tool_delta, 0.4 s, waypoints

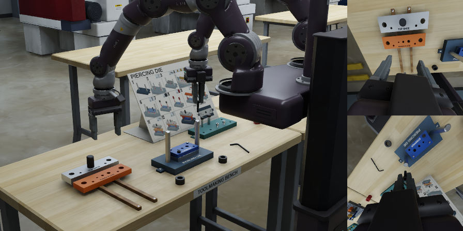R 89 516 1655, 1 100 0, -97 1 -23, 12. L -219 550 1406, -1 100 0, 87 1 50, 70. Base. Camera 736, 0 33 94, 100 0 0

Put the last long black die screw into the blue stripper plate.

R541524544499499433489 L500500500 B500500500
